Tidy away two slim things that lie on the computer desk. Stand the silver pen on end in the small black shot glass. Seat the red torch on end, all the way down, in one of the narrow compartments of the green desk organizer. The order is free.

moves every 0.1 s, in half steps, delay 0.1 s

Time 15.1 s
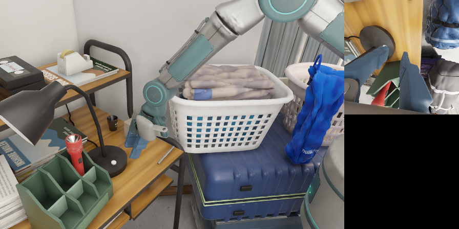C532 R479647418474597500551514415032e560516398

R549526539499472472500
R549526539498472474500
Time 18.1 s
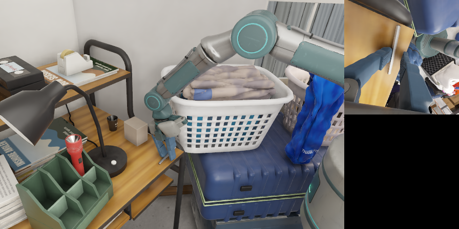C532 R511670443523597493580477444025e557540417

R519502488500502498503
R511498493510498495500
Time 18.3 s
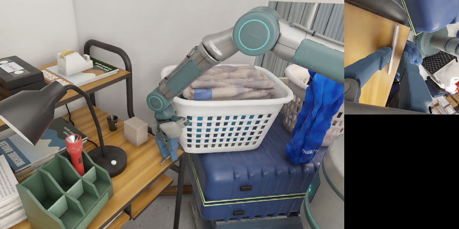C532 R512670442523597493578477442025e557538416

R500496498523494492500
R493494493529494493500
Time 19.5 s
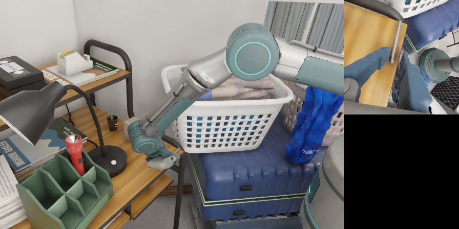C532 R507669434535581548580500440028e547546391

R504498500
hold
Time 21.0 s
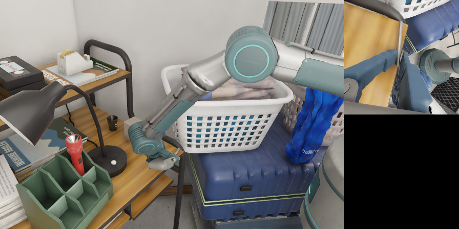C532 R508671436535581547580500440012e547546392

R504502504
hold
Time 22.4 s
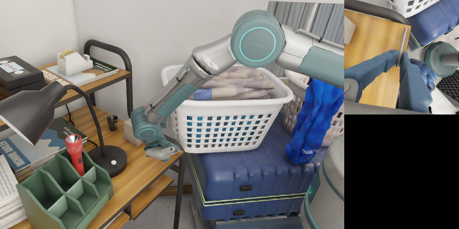C532 R501662437524589539574509434009e551536396

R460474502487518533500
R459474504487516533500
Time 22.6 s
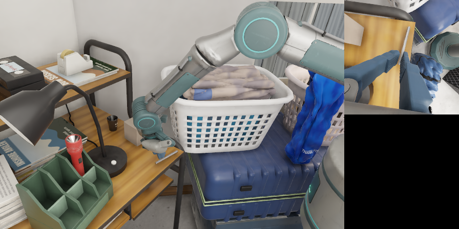C532 R497660437515593533568514428000e552532398

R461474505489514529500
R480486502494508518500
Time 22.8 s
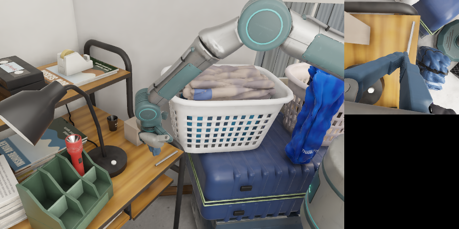C532 R492657438506596529562519424000e554529400

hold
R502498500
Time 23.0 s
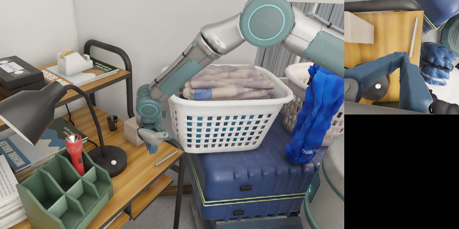C532 R491657438504596528561520423000e554529400

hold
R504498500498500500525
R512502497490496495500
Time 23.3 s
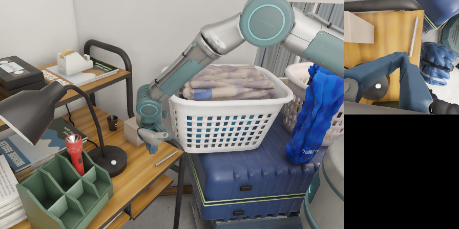C532 R491657438504596528561520423000e554529400

R523506494481492488500
R527508494475490486500
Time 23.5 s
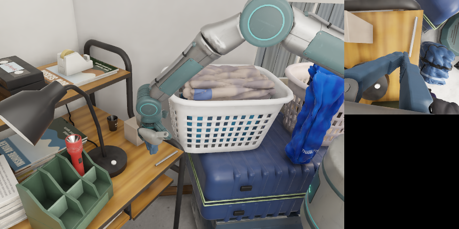C532 R493658437506597523563514423017e555529402

R527510492473490486500
R527508492473492486500
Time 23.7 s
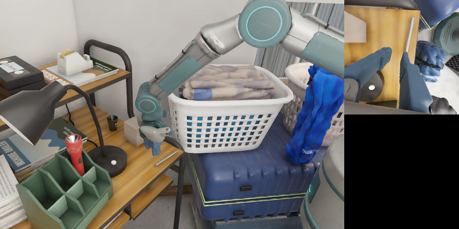C532 R495659437511598514566503425025e555532405

R527506490473492486500
R527508492473490486500
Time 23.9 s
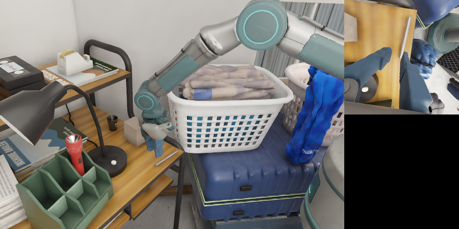C532 R498660436517599505568492427025e555534408

R527508494475490486500
R529520509483494492500
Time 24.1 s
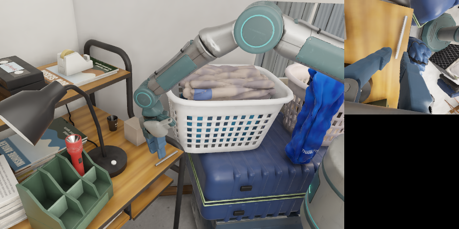C532 R501662435522597496570481432025e555538410

R532532525490500499500
R530534527494502503500
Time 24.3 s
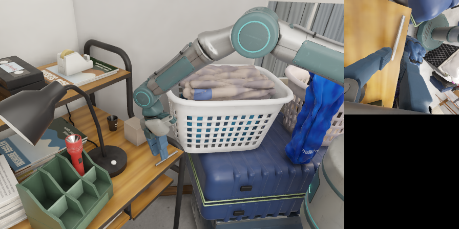C532 R504664436524597491571476434025e555541414

R520528520
R514518505
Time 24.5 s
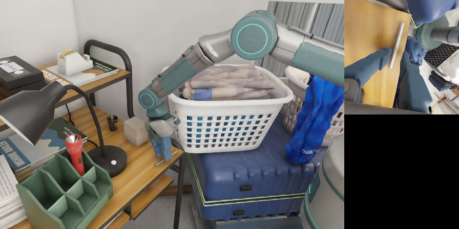C532 R506668439523597488571475434025e556542416

R510508497
R513500493500490502500
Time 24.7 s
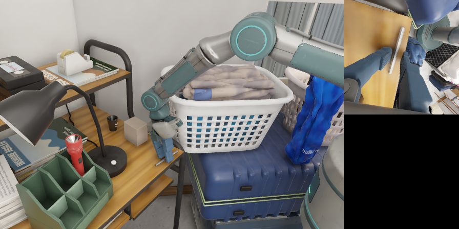C532 R507670439523597488571475434025e556543416

R514498495500480502500
R517498493500484500500
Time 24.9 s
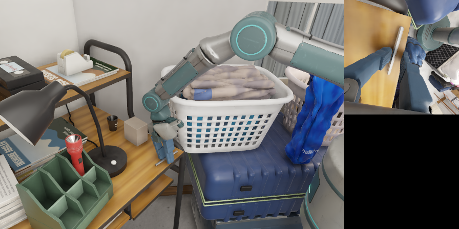C532 R509670439522597489574476438025e556541416

R517498491502490498503
R507494495514494497500
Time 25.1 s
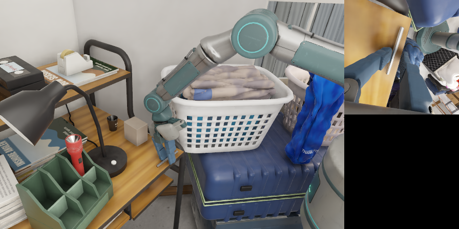C532 R510671438523597491578476442025e556540415

R494490497529494495500
R489490491535494493500
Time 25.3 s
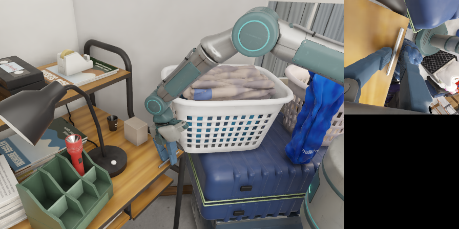C532 R510670438525597498579479442028e555539411

R489494485537494493500
R489496483537496493500
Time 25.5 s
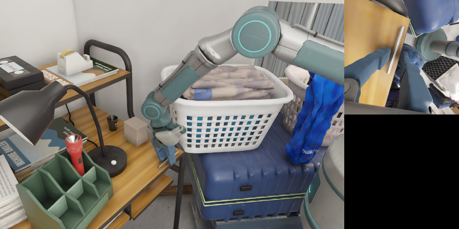C532 R509669437527596512579485441028e552538405

R490496481537496493500
R490496481537496493500
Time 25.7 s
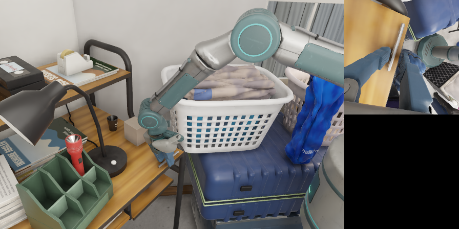C532 R507669435529592525580491440028e550540399

R489494483535498493500
R495496490522500496500
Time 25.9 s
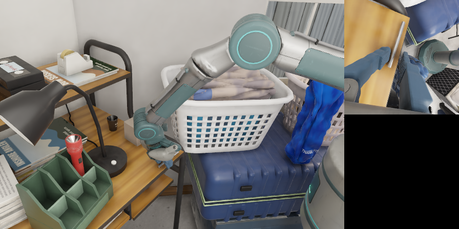C532 R506669433531587538580497441028e548543393

hold
R504496500502500500500
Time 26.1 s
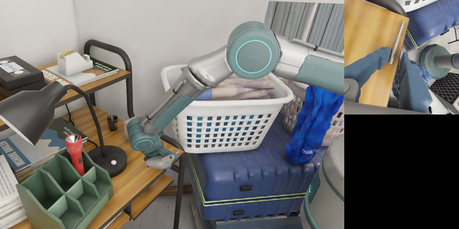C532 R505669432532584543580500440028e548544391

hold
hold
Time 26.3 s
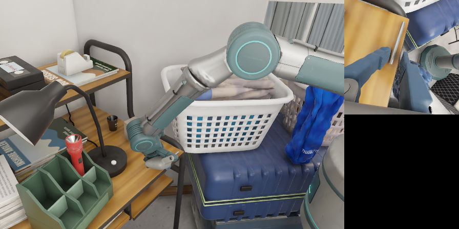C532 R505669432532584544580500440028e548544391

R504504502500498500504
R504510504500498500494
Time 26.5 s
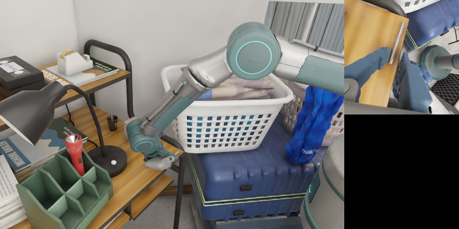C532 R505669432532584544580500441028e548544391

R506510505
R504504504498500500484
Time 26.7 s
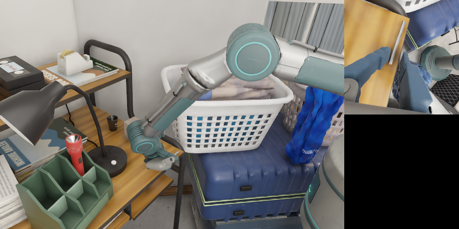C532 R505671432532584544581500441024e547546391

R506504503
R506504503
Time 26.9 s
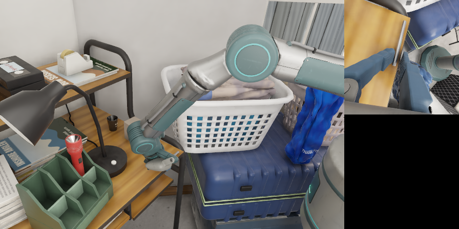C532 R505671432532584543581499441012e547546392

R506502503
R506504505
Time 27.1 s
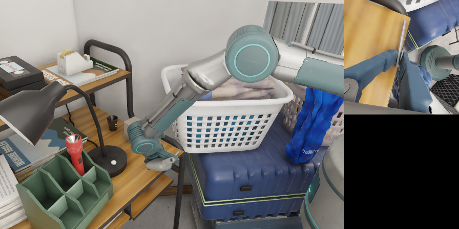C532 R505671432532584544581500441012e547546392

hold
R508504503500500500503
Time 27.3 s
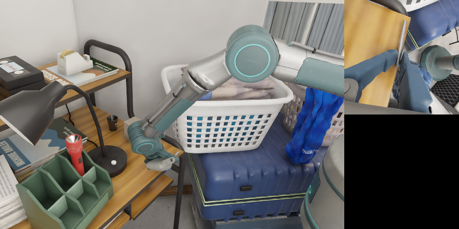C532 R505671433532584544581500441011e547546392

R508504503500502500489
hold
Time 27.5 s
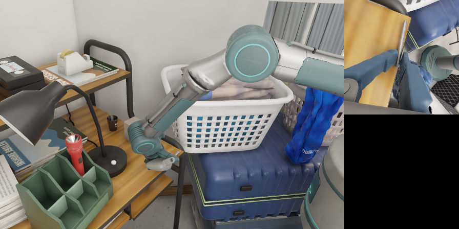C532 R505671433531584544581500441011e547546392

R506504503500500498500
hold
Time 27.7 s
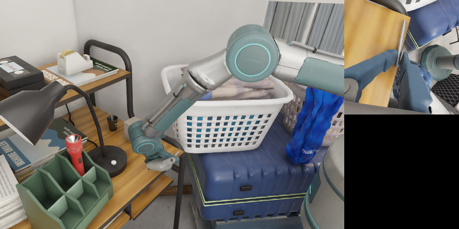C532 R505672433532584543581500441009e547546392

R506502501
hold
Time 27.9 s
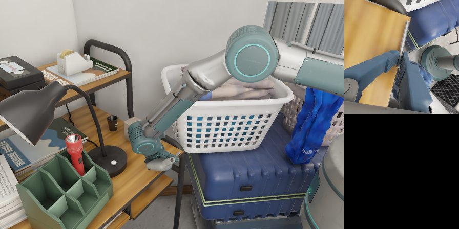C532 R505672433532584544581500441008e547546392

hold
hold
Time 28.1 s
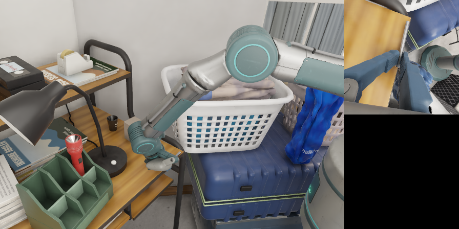C532 R505672433532584544581500441008e547546392

R493478505497504508500
R481454510492510517500
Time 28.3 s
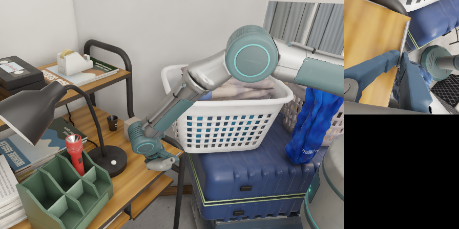C532 R505671433531585543580501440008e548544392

R469448513490514525500
R461456513487516531500
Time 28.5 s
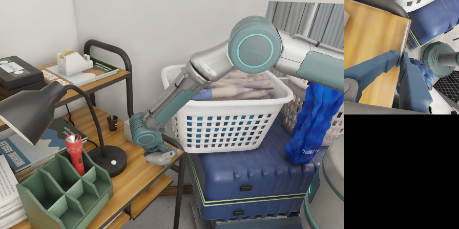C532 R501665435525589538577506436008e550538395

R461470513487516531500
R459470512487516531500
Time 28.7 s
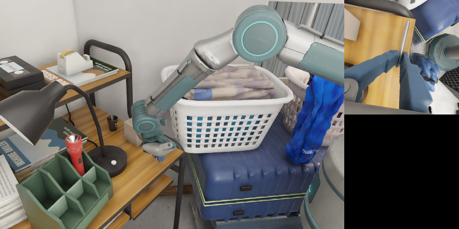C532 R497662436516593532572511431008e552534397

R459472512487518533500
R459472512489518533500
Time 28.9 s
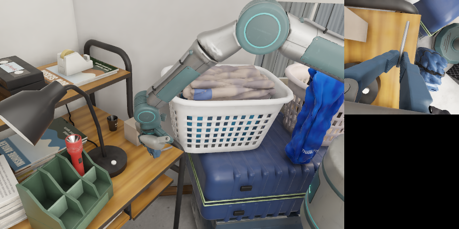C532 R492659437507596527565516426008e554531400

R461472513489518531500
R461472511489518531500
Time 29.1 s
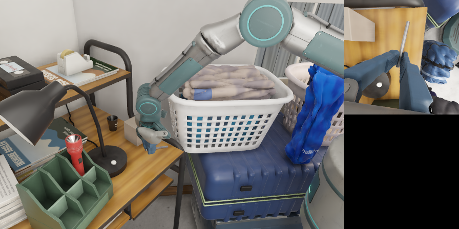C532 R487656439498597523558520421008e555528402

R461472513489520531500
R461470515489522529500
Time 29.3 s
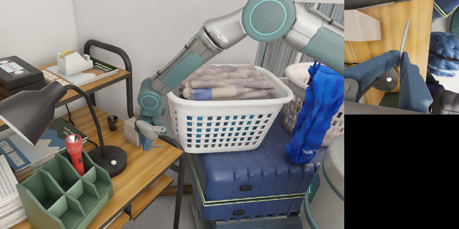C532 R483654440488597520549523416008e557526404

R463472513489522529500
R463472511489522529500
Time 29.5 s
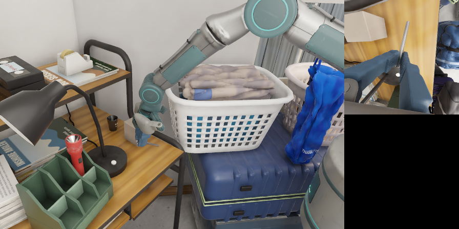C532 R478651441479596517539524411008e558524405

R465474511489522529500
R465476511490524527500
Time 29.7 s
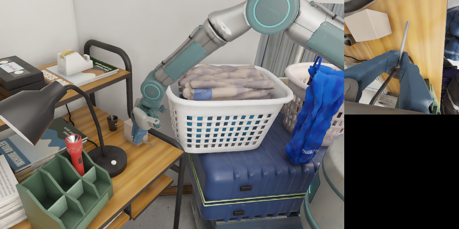C532 R474648442470594516528524407008e559523407

R465476513490524527500
R463476513490524527500
